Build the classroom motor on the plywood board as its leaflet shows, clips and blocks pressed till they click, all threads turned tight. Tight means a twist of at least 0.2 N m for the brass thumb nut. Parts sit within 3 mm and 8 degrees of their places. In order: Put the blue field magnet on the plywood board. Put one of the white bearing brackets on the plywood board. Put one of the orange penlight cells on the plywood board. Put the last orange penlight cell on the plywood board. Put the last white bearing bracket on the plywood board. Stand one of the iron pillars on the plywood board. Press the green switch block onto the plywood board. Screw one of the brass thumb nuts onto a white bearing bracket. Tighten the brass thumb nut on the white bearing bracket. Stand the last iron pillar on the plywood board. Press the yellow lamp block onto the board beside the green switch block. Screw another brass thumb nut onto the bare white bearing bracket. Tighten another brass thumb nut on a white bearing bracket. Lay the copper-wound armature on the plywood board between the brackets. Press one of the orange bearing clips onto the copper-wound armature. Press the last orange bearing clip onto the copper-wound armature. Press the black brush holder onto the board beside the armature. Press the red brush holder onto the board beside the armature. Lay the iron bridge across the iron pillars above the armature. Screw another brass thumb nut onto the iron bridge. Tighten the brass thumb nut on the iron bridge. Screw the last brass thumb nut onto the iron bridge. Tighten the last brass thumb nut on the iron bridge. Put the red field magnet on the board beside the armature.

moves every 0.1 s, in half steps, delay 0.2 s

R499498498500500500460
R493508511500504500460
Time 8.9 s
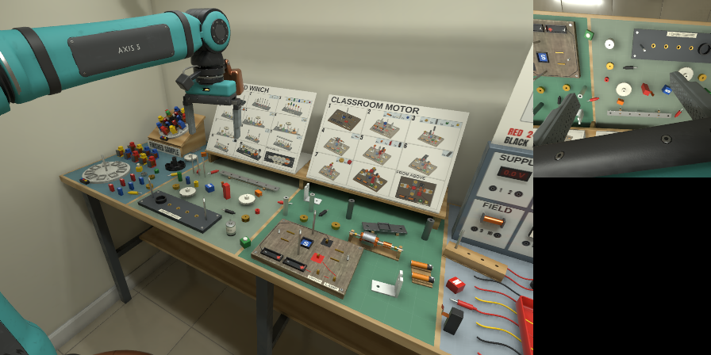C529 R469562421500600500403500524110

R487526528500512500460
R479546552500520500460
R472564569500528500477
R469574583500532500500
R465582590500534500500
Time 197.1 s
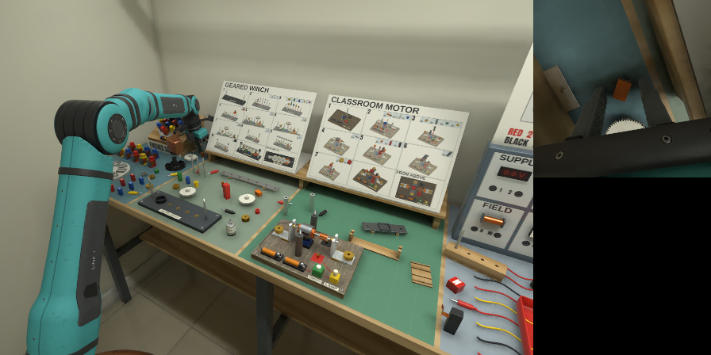C529 R429634550515597518575500434040

hold
hold
hold
R500496498500500500460
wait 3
R499492496
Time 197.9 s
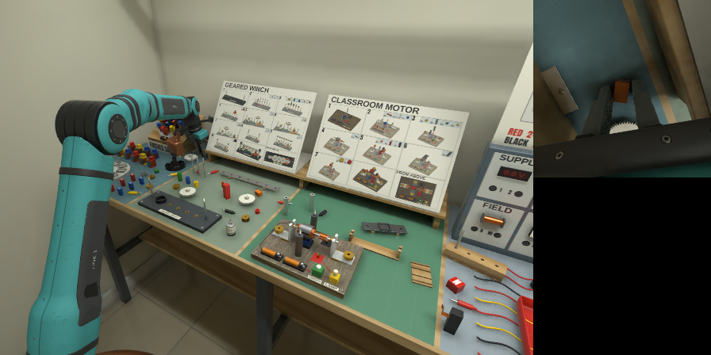C529 R429634551515597518575500434016

R493470488
R485442478
R476416465
R472402456
R469398451
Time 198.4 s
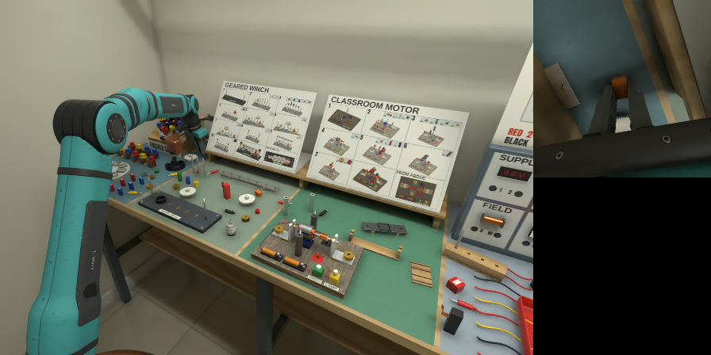C529 R428631549516597518575500434015

R468398449
R466402448
R464408448
R467418450
R473432458
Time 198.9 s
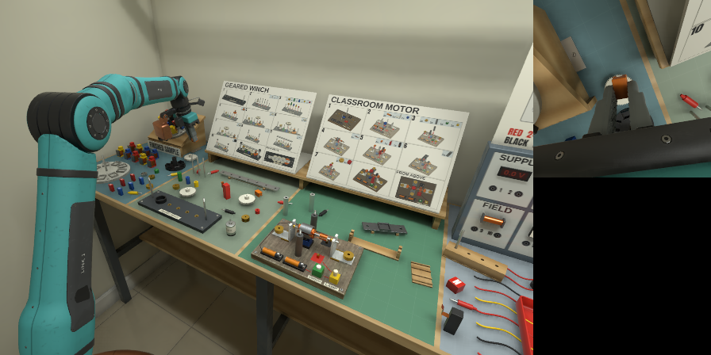C529 R422611540516597518575500434015

R490440465
R509450465
R532470448
R553494427
R569514408
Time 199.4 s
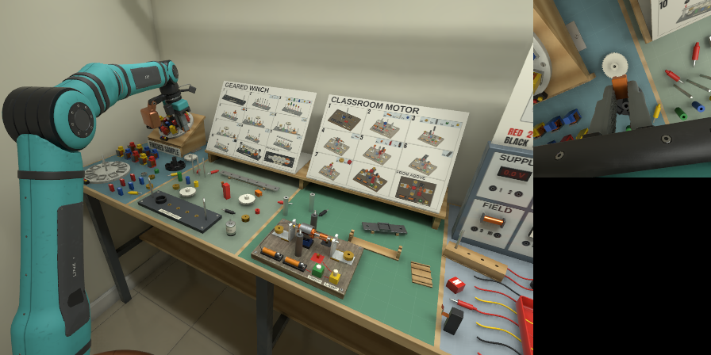C529 R417598532516597518575500434015

R575522397
R576528393
R576530395
R576532395
R575534397
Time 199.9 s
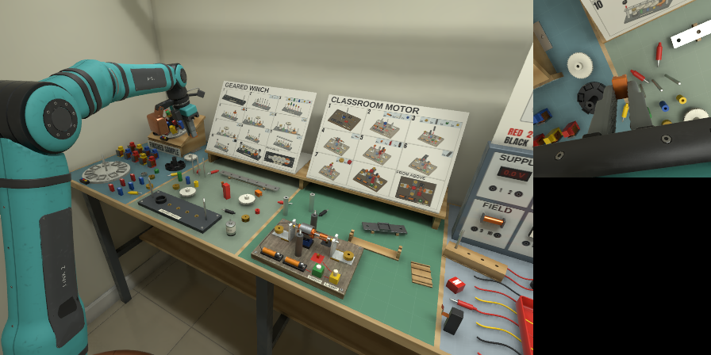C529 R430599514515597518575500434015

R573542399
R570552402
R564568411
R555580421
R542588440
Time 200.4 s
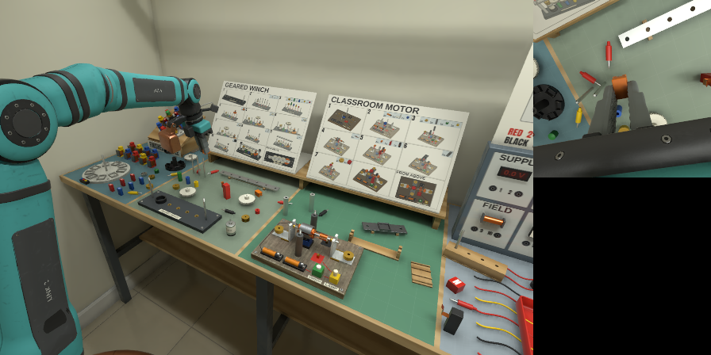C529 R444607496515597518575500434015

R529588458
R517580475
R508568485
R502542492
hold
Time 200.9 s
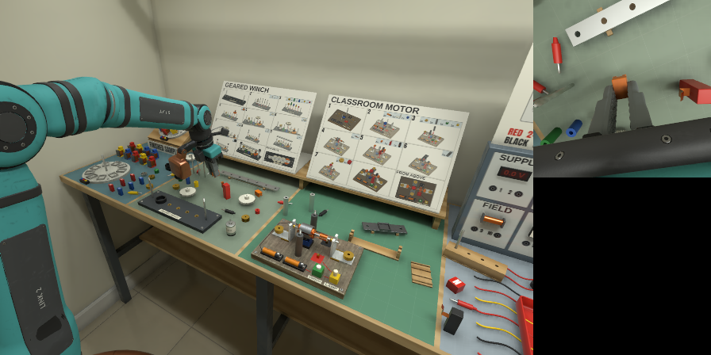C529 R454625482515597518575500434015

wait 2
R500498498
hold
R499502498
R493506494497500503500
R492512492
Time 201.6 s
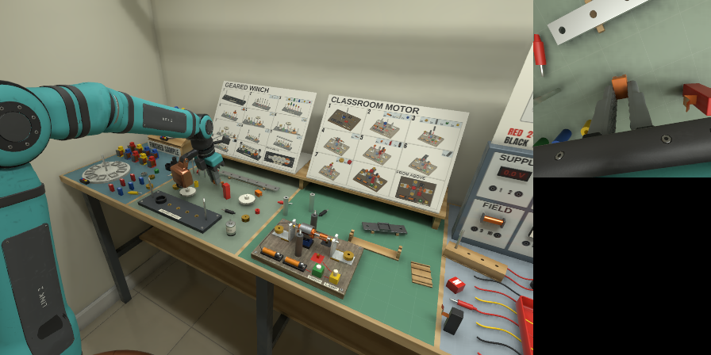C529 R455631481515597518575500434015

R493514494497500503500
R497514497
R499512498
R499510498
hold
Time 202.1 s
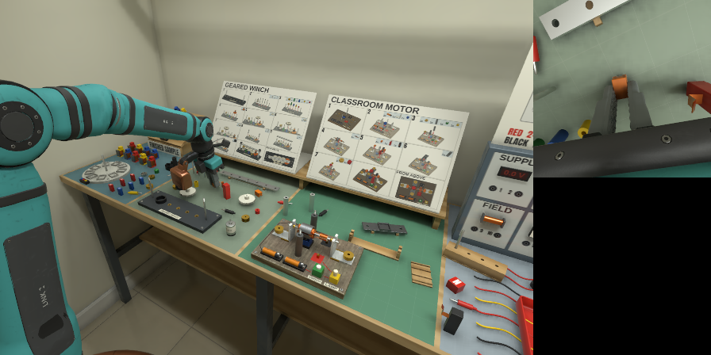C529 R454634480514598516575500434015

hold
hold
R500472498
R500442498
R504402493
R512382485500506500500
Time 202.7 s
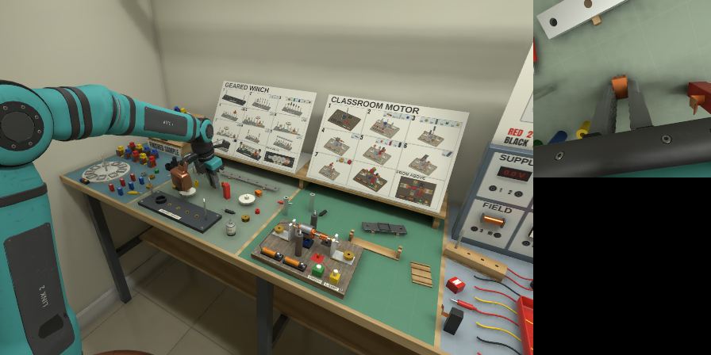C529 R454634480514598516575500434015

R531390467500532500500
R551412447500564500500
R566442428498588500500
R574464418498596500500
R578482412498598500500
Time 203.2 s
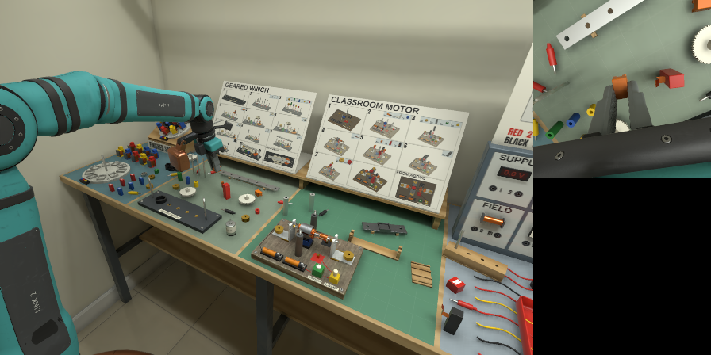C529 R458614476515598514565501424015

R581492409500600500500
R581496409500600498500
R581498409499600498500
R578498410498598500500
R576498410498600500500
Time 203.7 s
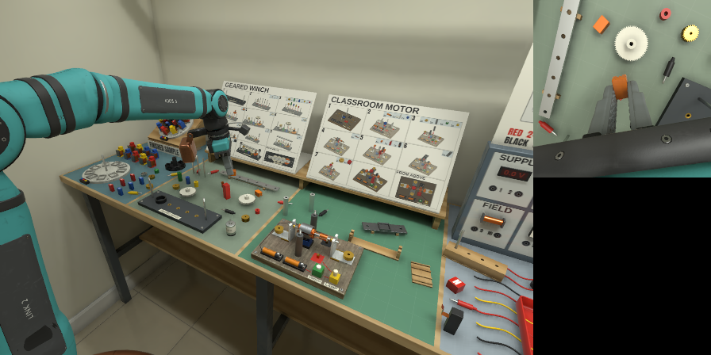C529 R474610459520598501500501400015

R576498410500600500500
R576498410499600498500
R576498410499598498500
R574498409498598500500
R574496411500598500500
